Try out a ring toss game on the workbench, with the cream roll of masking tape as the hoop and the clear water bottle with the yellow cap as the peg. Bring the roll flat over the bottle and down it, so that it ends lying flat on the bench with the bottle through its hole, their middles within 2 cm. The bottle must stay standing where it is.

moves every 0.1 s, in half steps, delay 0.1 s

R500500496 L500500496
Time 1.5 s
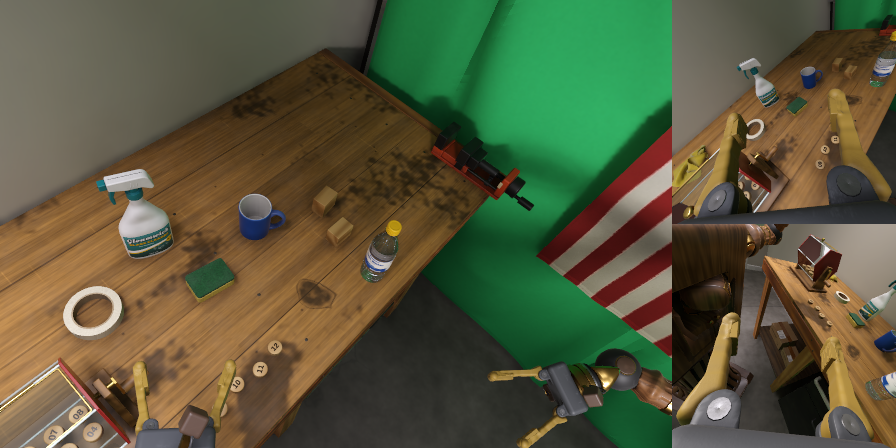C555 R613705297409530471467490594100e720678259 L479669298490531595599505509100e458714210

R502496496 L501494497
R502486496e484486524 L501486497e500476512
R502472496e484474524 L502472496e500462512
R500458496e484460524 L501458494e499448510
R500448496e484452524 L500446496e500438514
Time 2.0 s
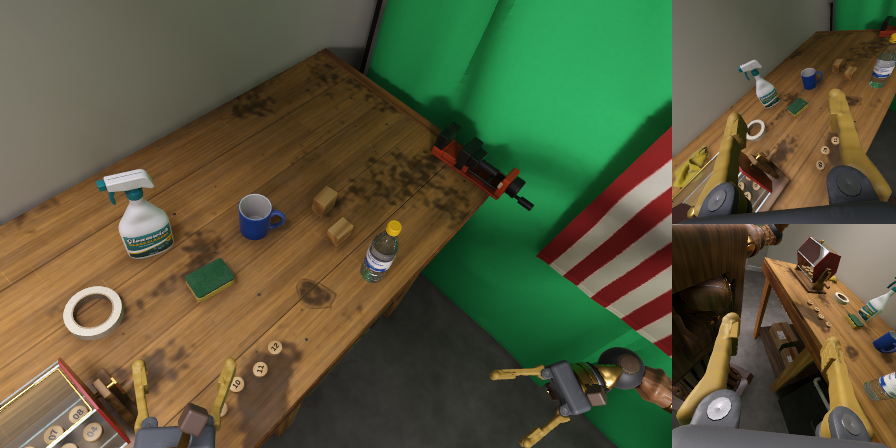C555 R613702297409530471467490594100e720676259 L480666298490531595599505509100e458712210

R500440496e483446522 L500438496e499432517
R501442497e483446522 L501440497e501434516
R502446496e484448524 L501446497e500438512
R502446496e484448524 L500446496e500438512
R501448497e485448526 L500448496e500440512
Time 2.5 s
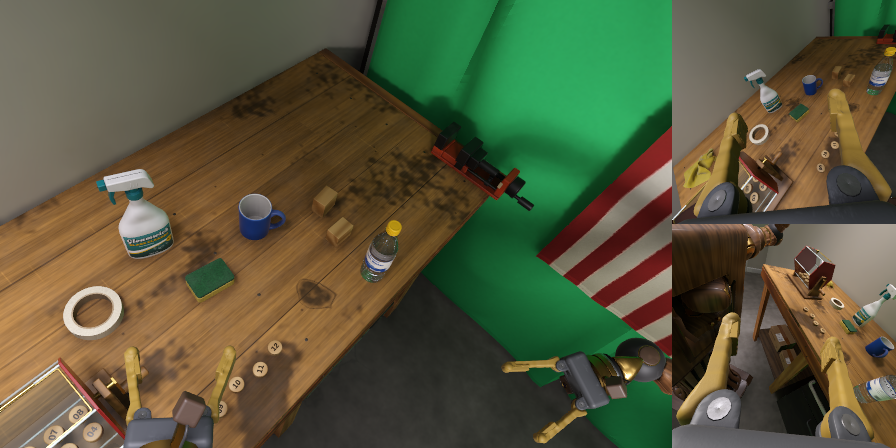C555 R613690297409530471467490594100e720665259 L480654298490531594599505509100e458700210

R500446496e483446525 L501446494e500436512
R500446496e483448525 L500446496e500436512
R501450494e483450525 L501450497e500438512
R502452496e484452527 L501450497e500440512
R502452496e484452527 L502450496e500440512
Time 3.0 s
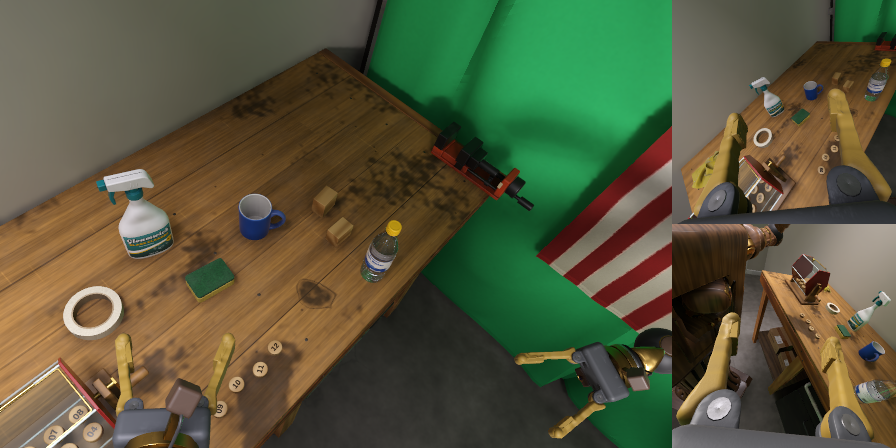C555 R613679297409530471467490594100e720653258 L479642298490531594599505509100e458689210

R501450497e484450527 L501448494e500440512
R500450496e484450527 L500450496e500440512
R500448496e484448527 L500448496e500438512
R501450494e484448527 L500448496e500438512
R502456496e485450528 L501454494e499442510
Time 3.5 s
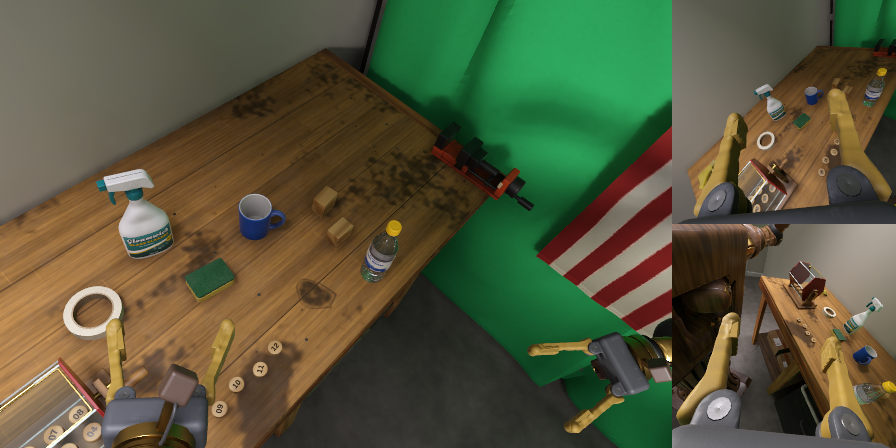C555 R613668297409530471467490594100e720642258 L479631298490531595599505509100e458678210

R502468496e483460529 L501466494e500452507
R502482496 L500480496
L501492497
hold
hold
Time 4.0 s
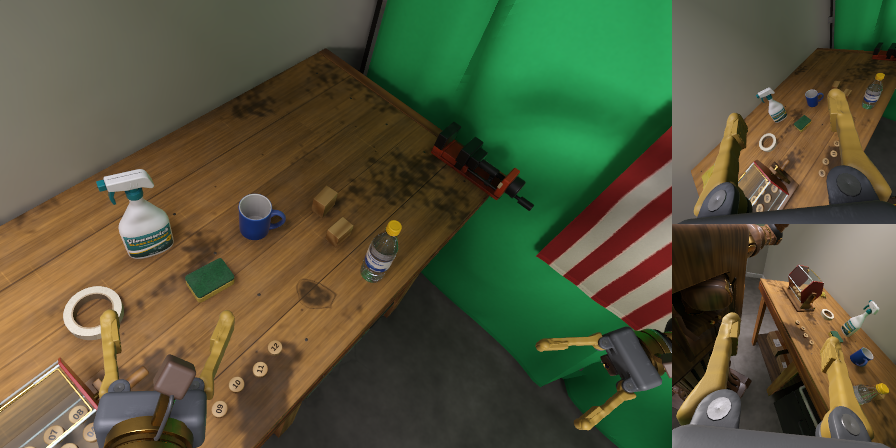C555 R613663297409530471467490594100e720635259 L479626298490531594599505509100e458671209

hold
R500496496
hold
hold
hold
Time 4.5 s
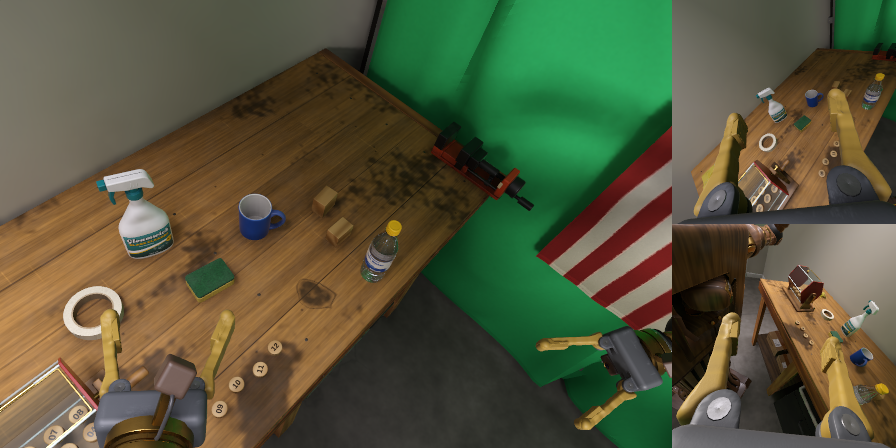C555 R613662297409530471467490594100e720635259 L480626298490531595599505509100e458671209

hold
hold
L489518502502498499500
L476542510504496500500
L460570518506492499500
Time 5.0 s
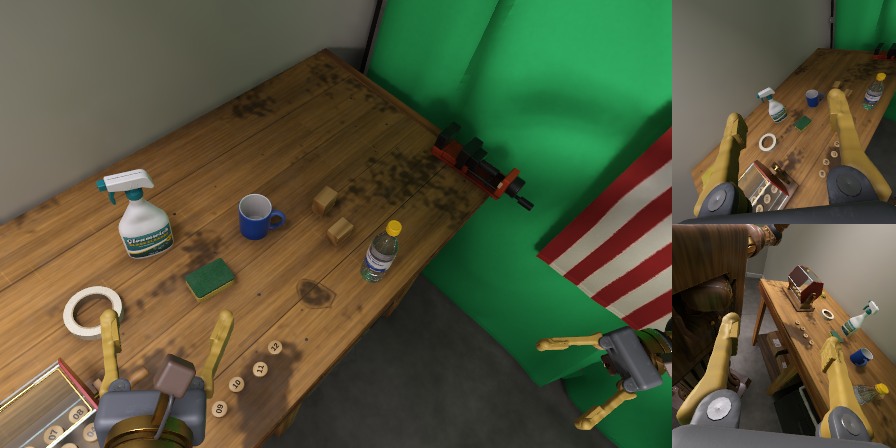C555 R613662297409530471467490594100e720635259 L479628299489531595599505510100e458672209

L451588524508488497500
L447598528505486497500
L449602532505484497500
L450604536502480496500
L449604539502478496500
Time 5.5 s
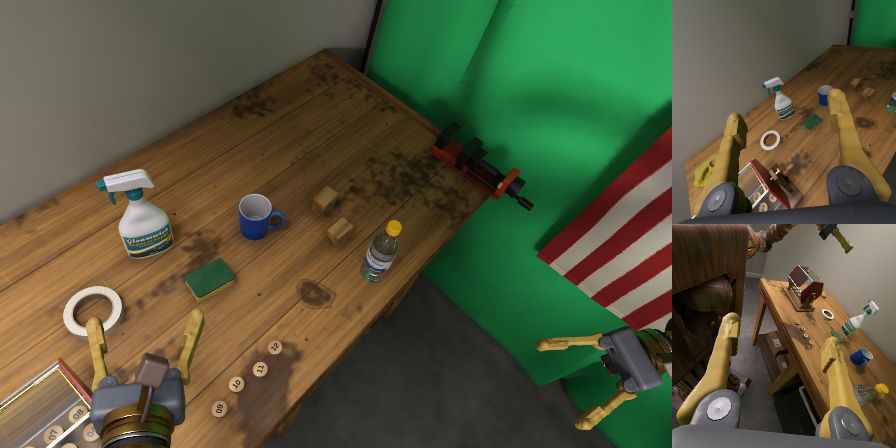C555 R613662297409530471467490594100e720635259 L468649306480527594598502520100e461684199

L450604541500476496500
L450606541497472495500
L452606544496470493500
L453604546494468494500
L454604548493466493500
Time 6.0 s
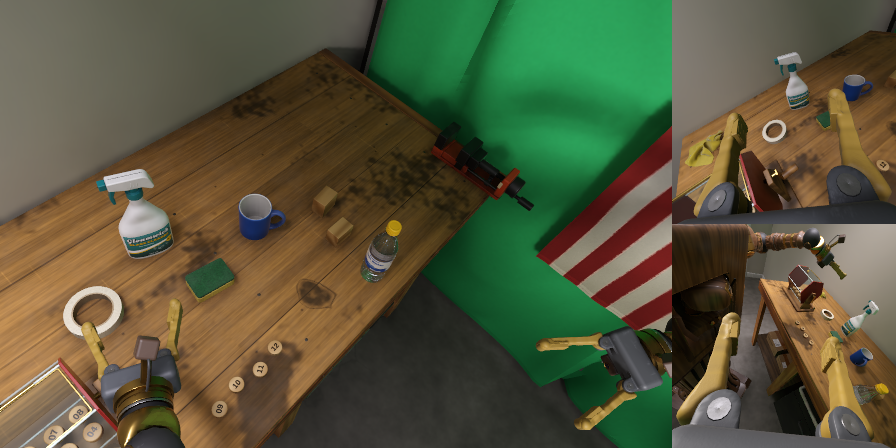C555 R613662297409530471467490594100e720635259 L456673317462530588592499540100e462687196

L455604545493464493500
L458606545492462491500
L457606544490460492500
R502498496 L458606543489458490500
L459606540489458490500
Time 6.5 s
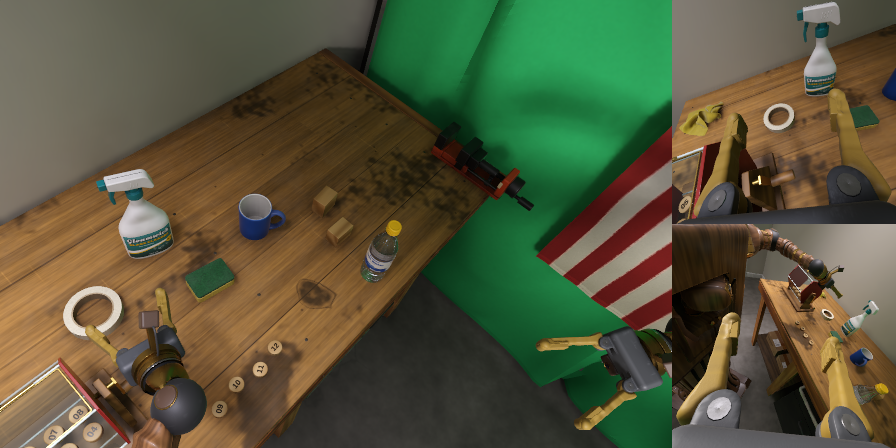C555 R613662297409530471467490594100e720635259 L447698328442538572577497564100e458678209

L460608537488458489500
L458608535488458489500
L460608534488458489500
L462606533488460489500
L464604529490462487500
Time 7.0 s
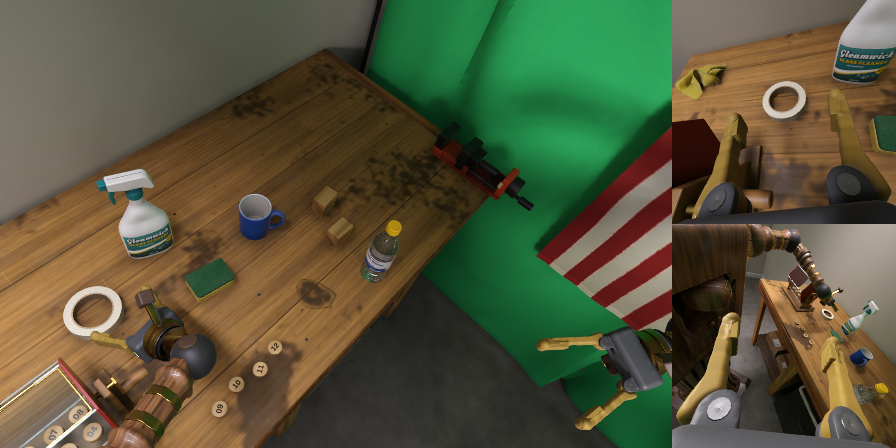C555 R613662297409530471467490594100e720635258 L437724337427550546552498585100e461667236

L465598524491466489500
L471578518495474492500
L479556511497484495500
L489530505500492496500
hold
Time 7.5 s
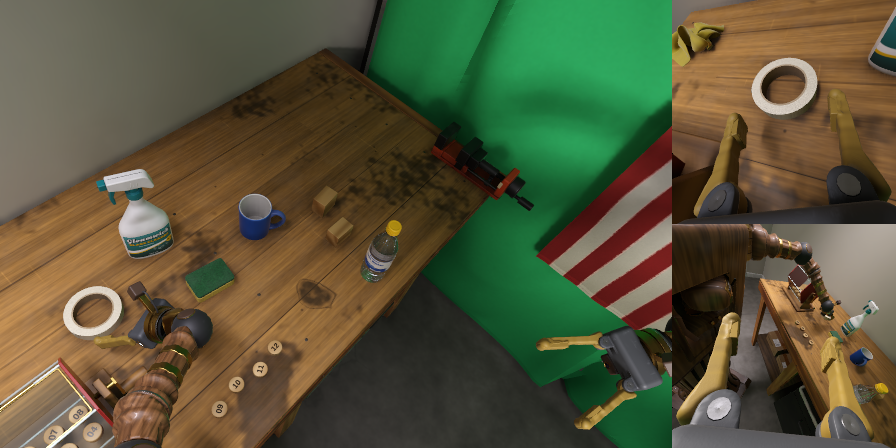C555 R613662297409530471467490594100e720635258 L430743343422557528534500594100e470671258

hold
hold
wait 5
L499494491
hold
hold
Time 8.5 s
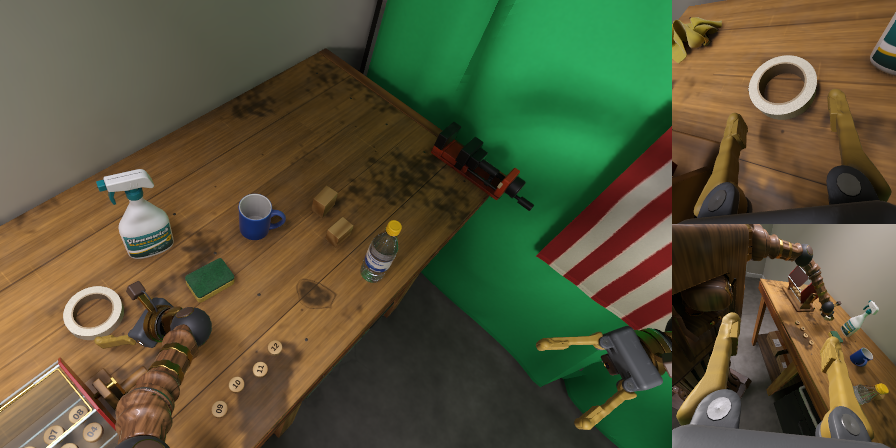C555 R613662297409530471467490594100e720635259 L429744343423557527533500594100e471672259

hold
hold
L491508496
L483520499498500501500
L477530500
L474530500
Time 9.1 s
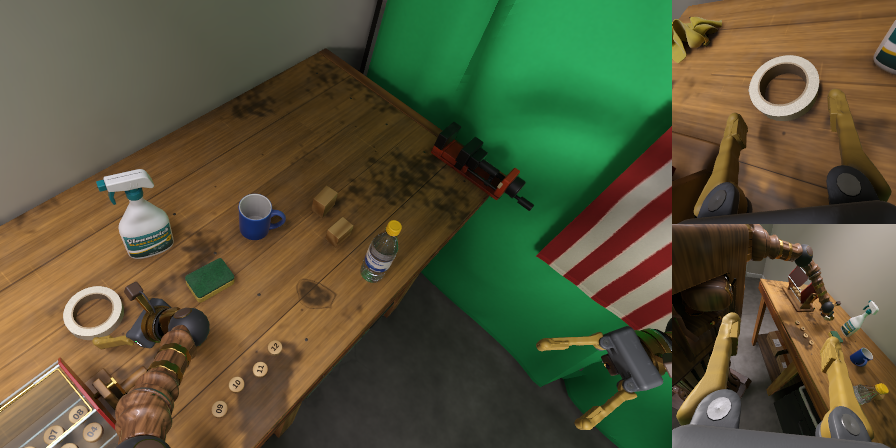C555 R613662297409530471467490594100e720635259 L428745343423557527533500594100e471673260

L474524500
L474518500
L477512500
L481506500
L485502498
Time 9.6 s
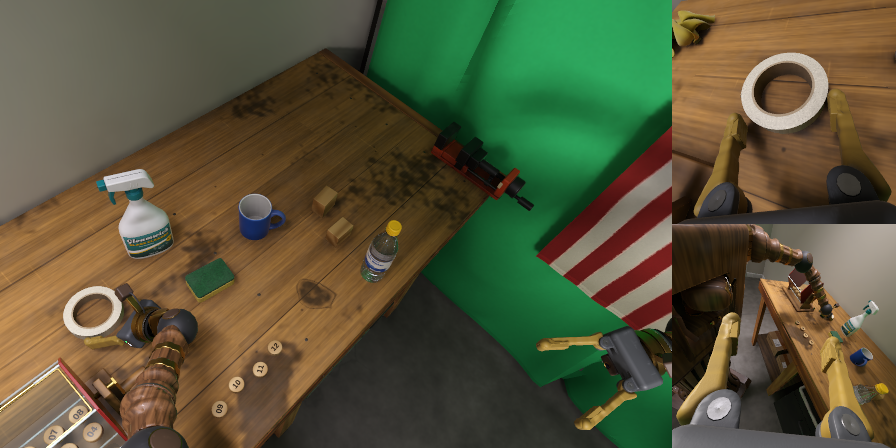C555 R613662297409530471467490594100e720635259 L422752345423557527533500594100e474677263

L488498496
L492498495
hold
hold
hold
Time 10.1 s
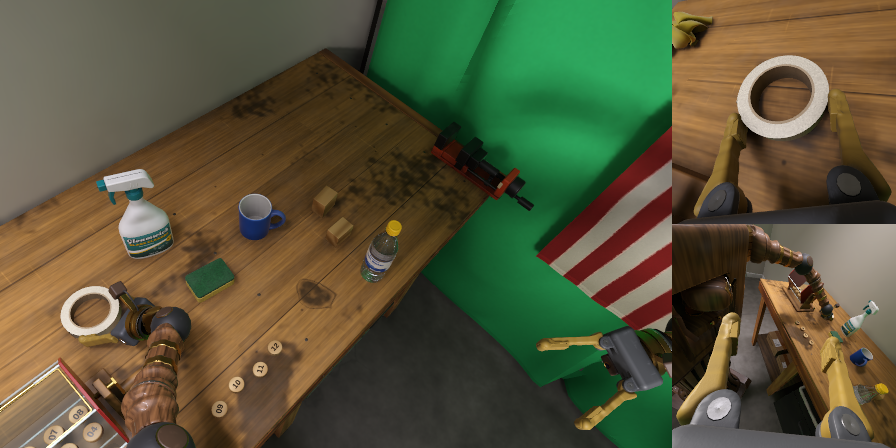C555 R613662297409530471467490594100e720635259 L419752346423557527533500594100e475679265

hold
L501494490498498501491
hold
hold
L504496491500500500500
L504496491500500500490
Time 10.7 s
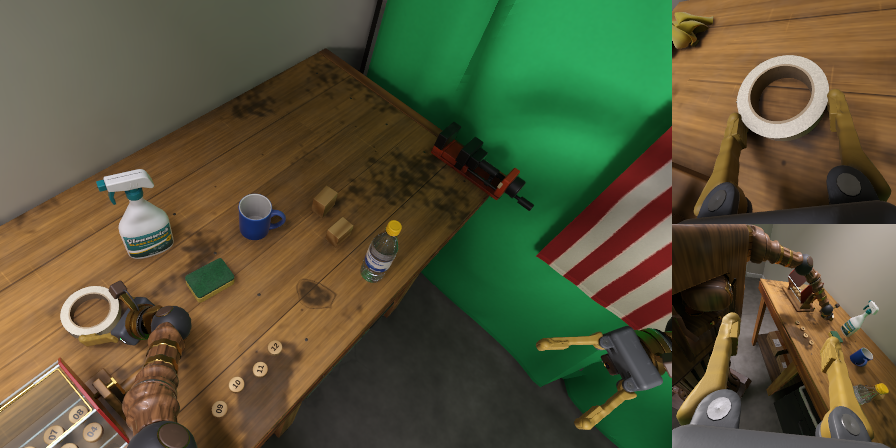C555 R613662297409530471467490594100e720635259 L419752346422557526533501595099e476679265

hold
hold
L506470494
L513444499
L525412503
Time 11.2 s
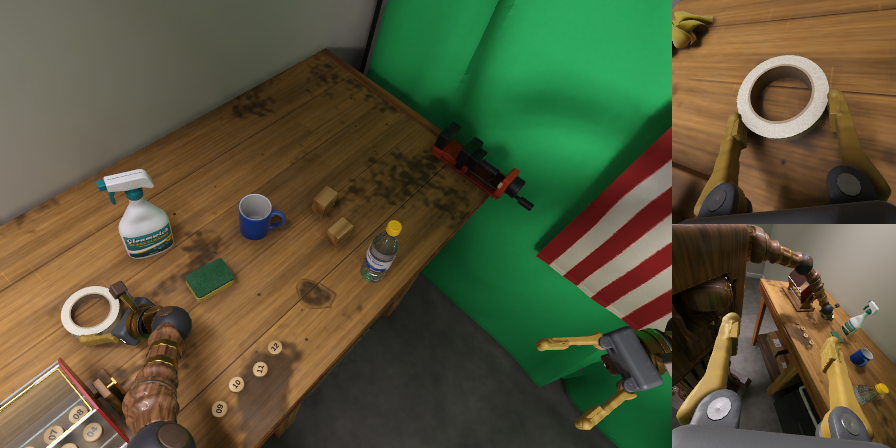C555 R613662297409530471467490594100e720635259 L419752346423558526533501595099e475678265

L538396507500502500500
L551390510500504500500
L563392515500506500500
L574400517501506502500
L585408520499508503500
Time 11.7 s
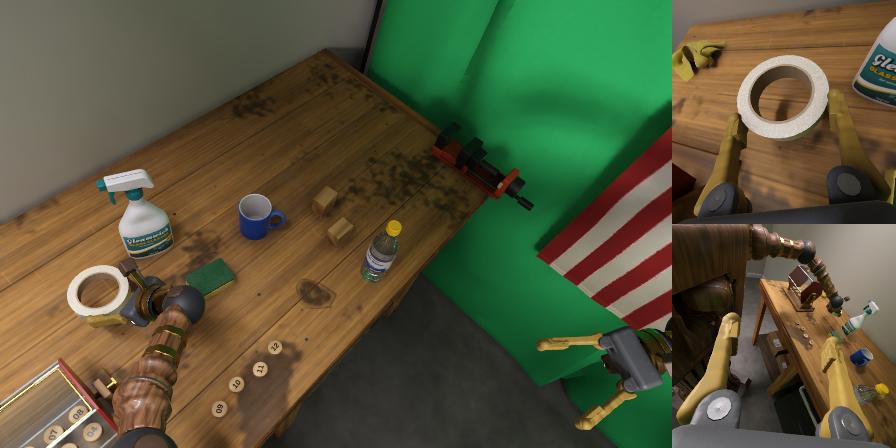C555 R613662297409530471467490594100e720635259 L428731349424558529535500594099e472667260

L595416521498508501500
L603424521500510500500
L605430521500512500500
L610438521500512500500
L614442523500512500500
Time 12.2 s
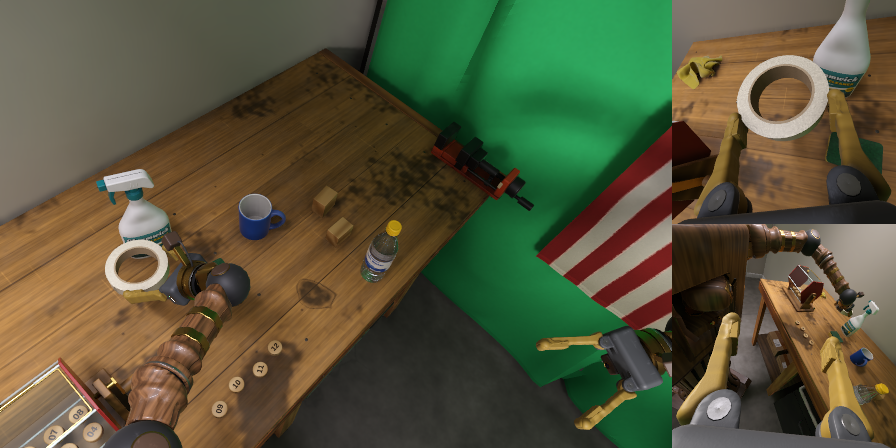C555 R613662297409530471467490594100e720635259 L449712355426557534542500591099e474657261

L615448522500514500500
L617452521498514501500e557488561
L617454521500514500500
L619460520500514500500
L620464522500514500500
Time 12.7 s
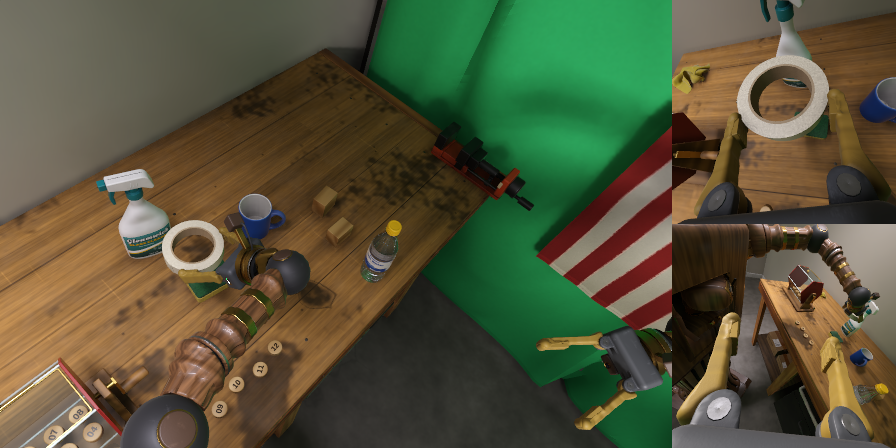C555 R613662297409530471467490594100e720635259 L475701361430557542551500586099e481651267

L623466522500516500500
L623470520500516500500
L623474520500516500500
L623478520500516500500
L626482520500516500500
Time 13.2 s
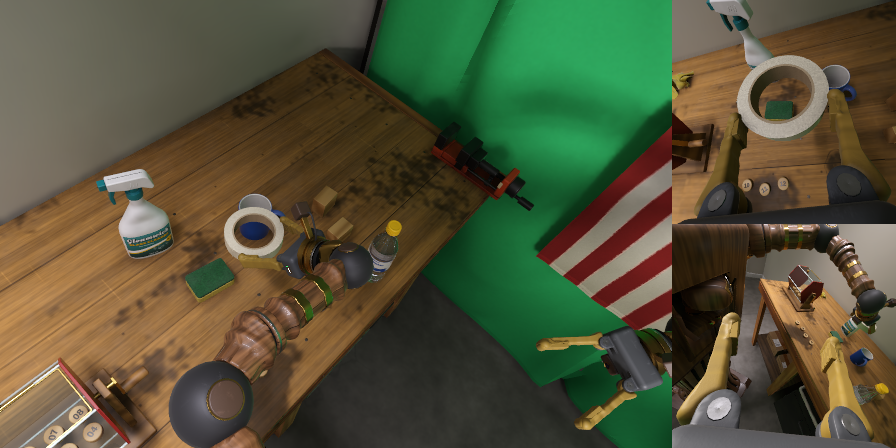C555 R613662297409530471467490594100e720635259 L503694367435557550561500579099e493645276

L625484519500518500500
L627486518500518500500
L626490516502518499500
L627492518502518499500
L627496518502518499500
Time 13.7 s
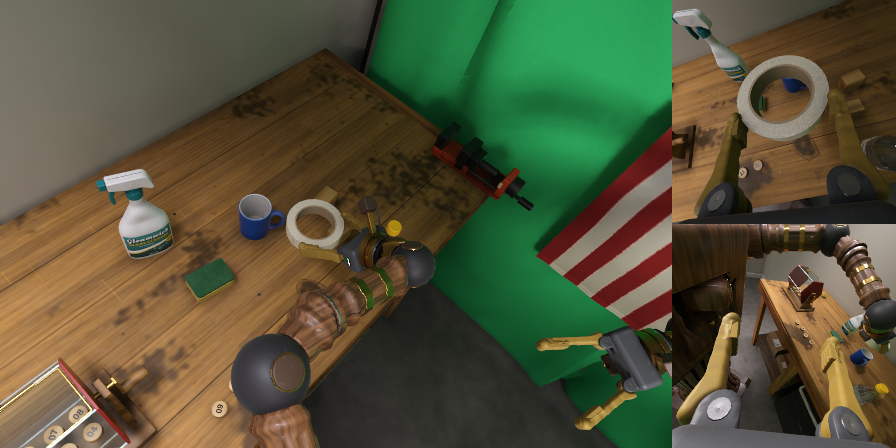C555 R613662297409530471467490594100e720635259 L531691372442557558571501570099e510643285

L627498518500518500500
L626502516500518500500
L622504514500518500500
L613506512502516499500
L595508509502514499500
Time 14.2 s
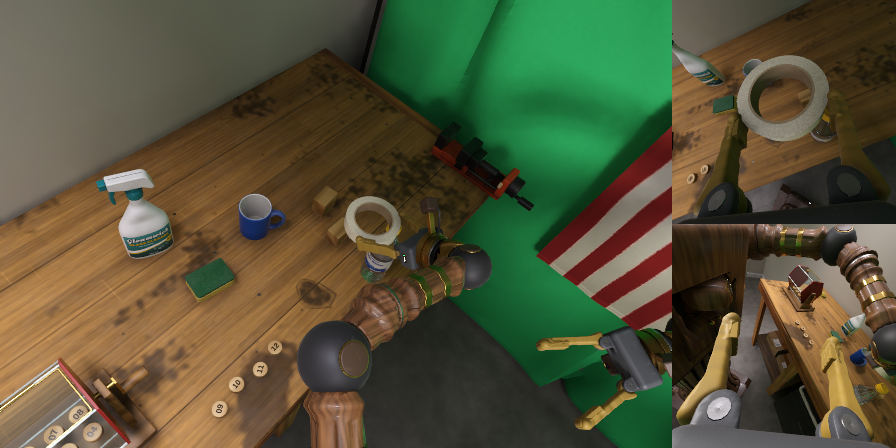C555 R613662297409530471467490594100e720635259 L560691378450558565580501560099e529645290

L570508506502512499500
L540506501
hold
hold
hold
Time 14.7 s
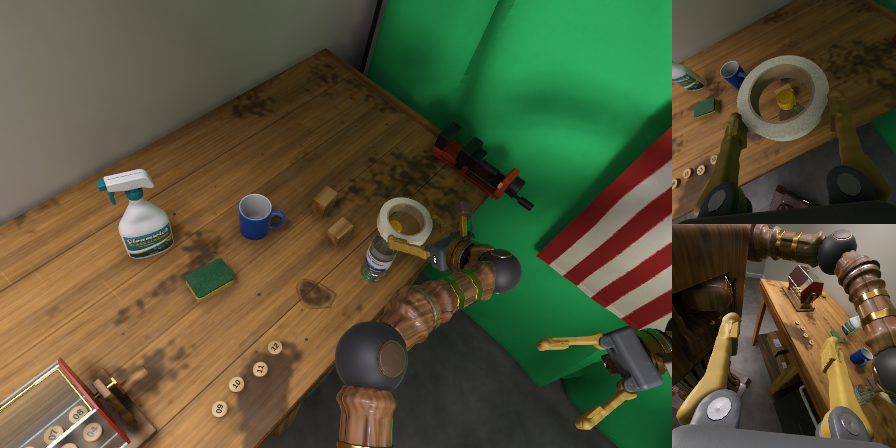C555 R613662297409530471467490594100e720635259 L574693380456557569584500554099e540647292

hold
hold
hold
L492508505
L485522514
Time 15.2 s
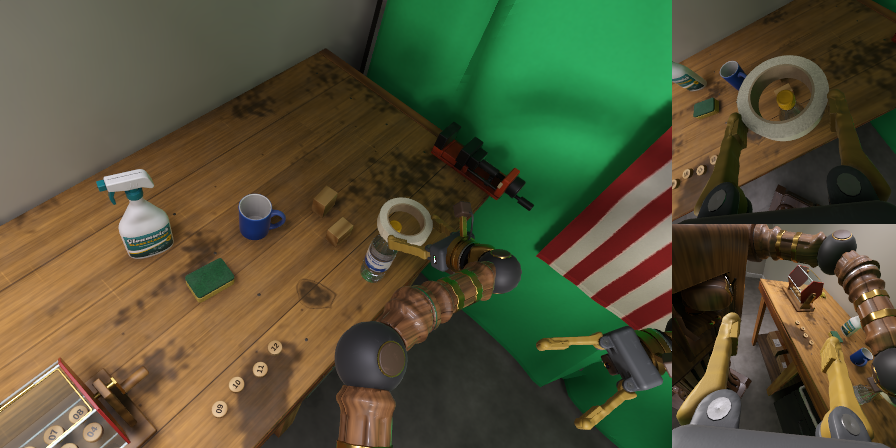C555 R613662297409530471467490594100e720635259 L574693380456557569584500554099e540647292

L485544517
L489562509
L496580500
L497586495
L500590493
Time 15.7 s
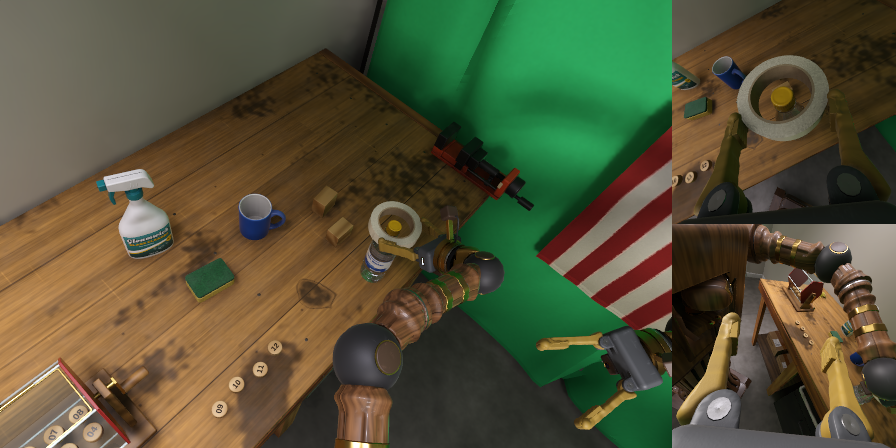C555 R613662297409530471467490594100e720635259 L572704384456557569584500554099e540654294

L500592493
L500592493
L499590494
L499590491
L499590491
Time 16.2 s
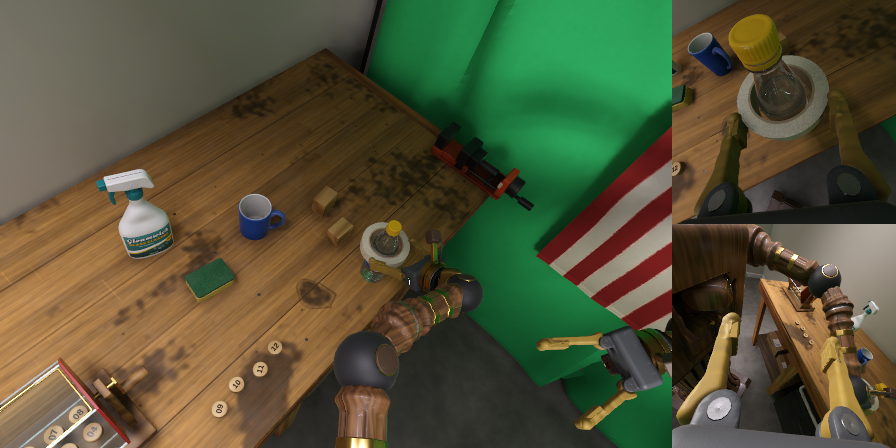C555 R613662297409530471467490594100e720635259 L572725384456557569584500554099e542665296

L499588491
L497584492
L499574491501500502500
L499562491
L498544489
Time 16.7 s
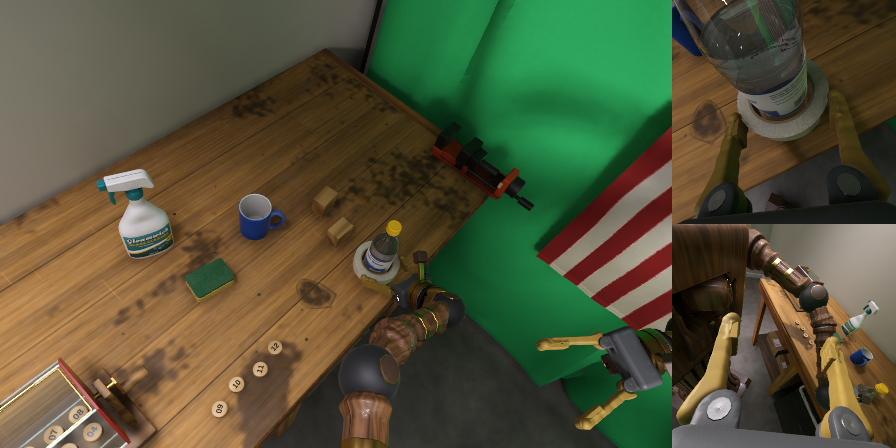C555 R613662297409530471467490594100e720635259 L572745384455557569584500554099e547679295

L498530489
L498514489
hold
L499498491
hold
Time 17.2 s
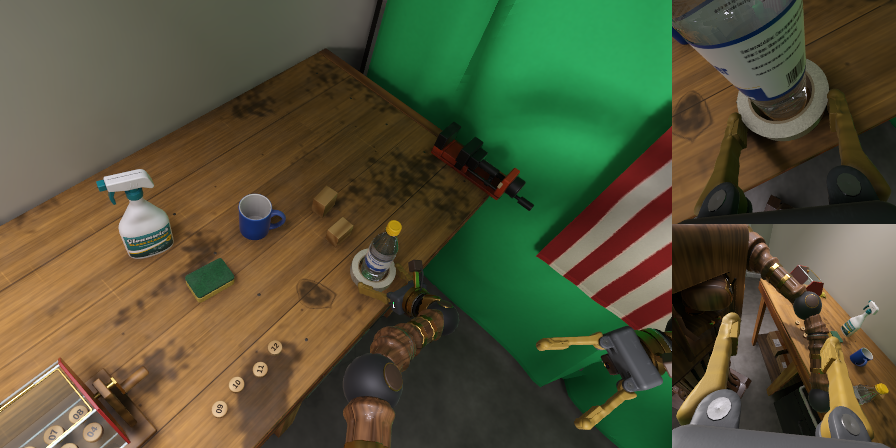C555 R613662297409530471467490594100e720635259 L572752383455557569584500554099e549684294

hold
L497496492500500500510
hold
hold
hold
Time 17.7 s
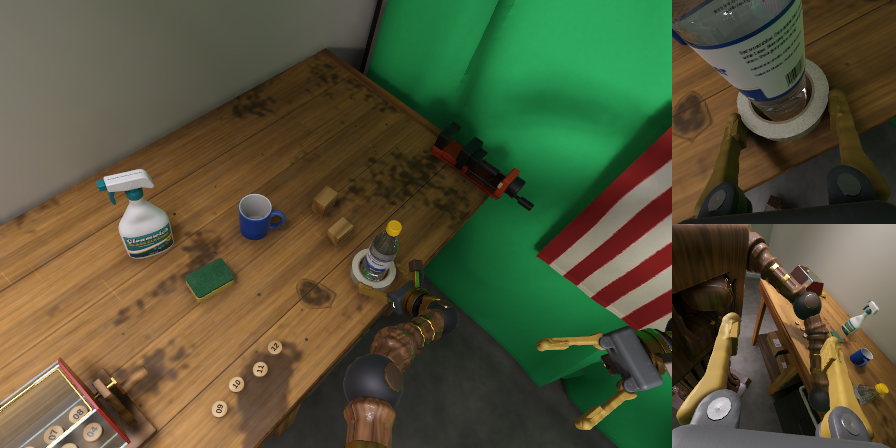C555 R613662297409530471467490594100e720635259 L572752384455557569584500554100e549684294

hold
hold
L500498488
L502498485
L509496473
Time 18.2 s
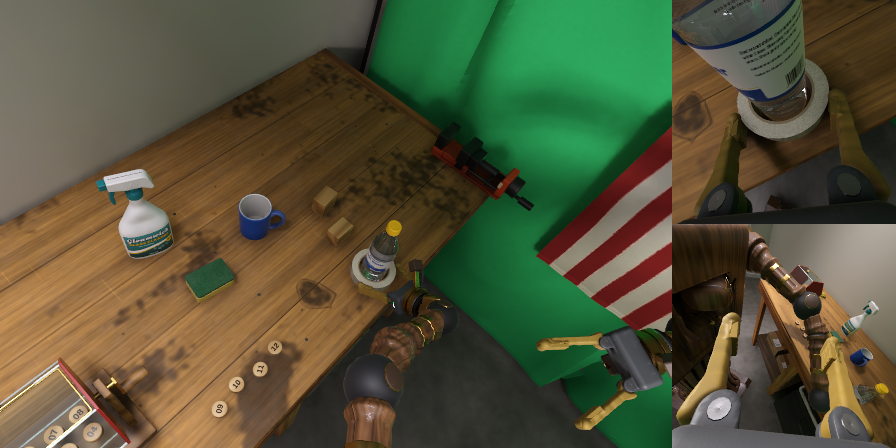C555 R613662297409530471467490594100e720635259 L572752384455557569584500554100e549684294

L515486464
L525466454
L529444449
L529424451
L524416459
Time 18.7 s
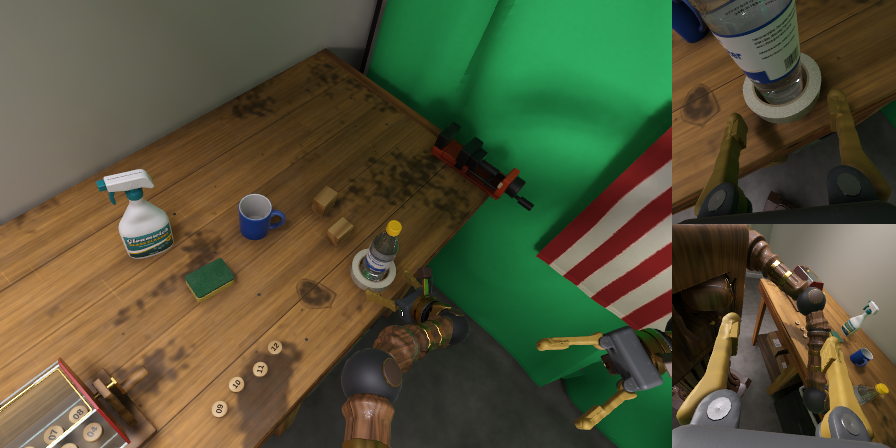C555 R613662297409530471467490594100e720635259 L576748377455557569584500554100e548679295

L516424469
L510438478
L503462486
hold
hold
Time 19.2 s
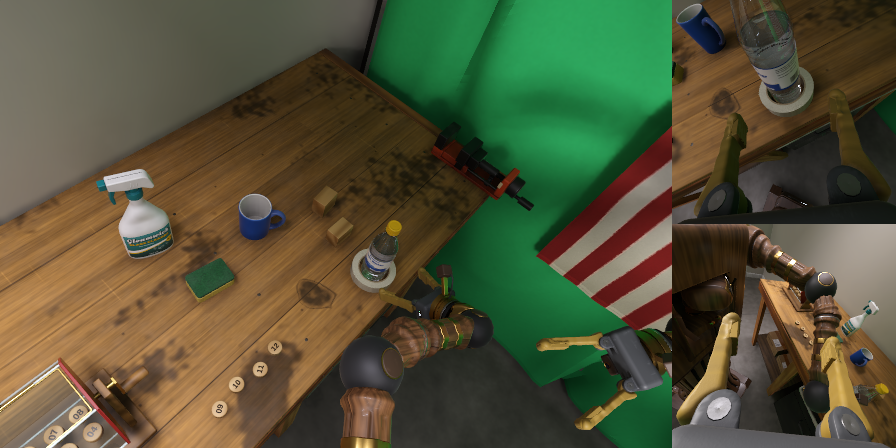C555 R613662297409530471467490594100e720635259 L580733371455557569584500554100e545668296

hold
hold
hold
hold
hold
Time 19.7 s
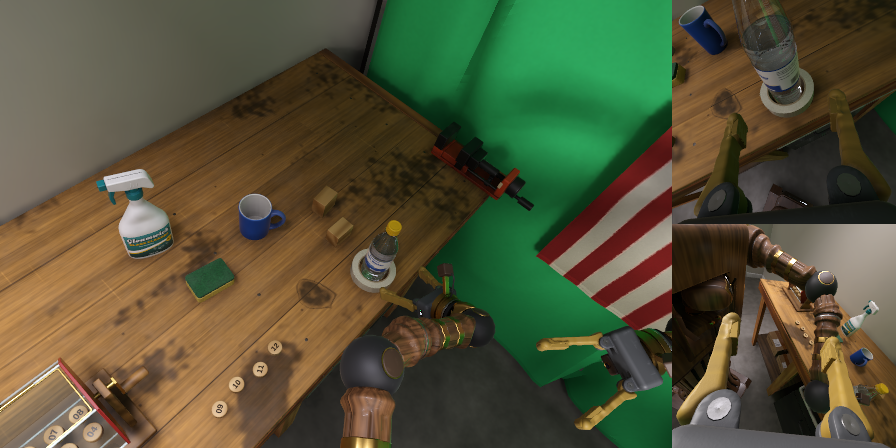C555 R613662297409530471467490594100e720635259 L580733371455557569584500554100e545668296

hold
hold
hold
hold
hold
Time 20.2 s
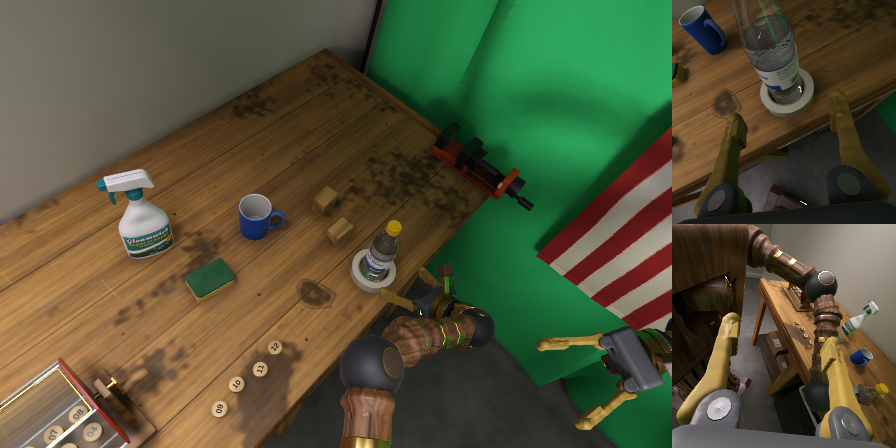C555 R613662297409530471467490594100e720635259 L580733371455557569584500554100e545668296

hold
hold
hold
hold
hold
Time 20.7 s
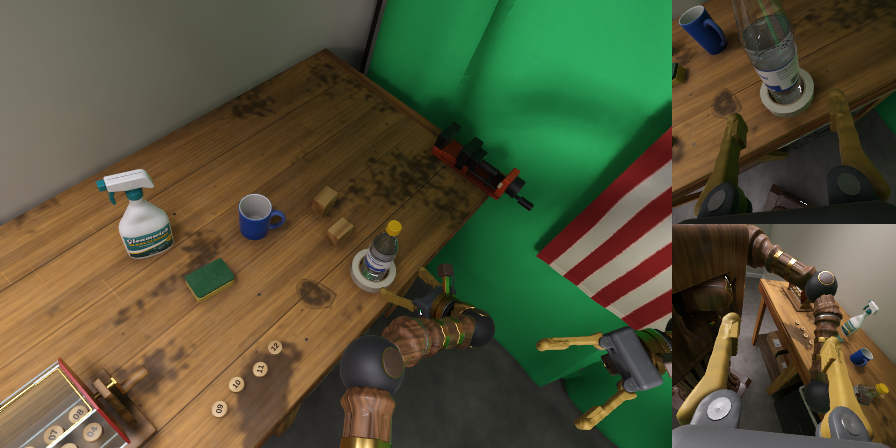C555 R613662297409530471467490594100e720635259 L580733371455557569584500554100e545668296

done
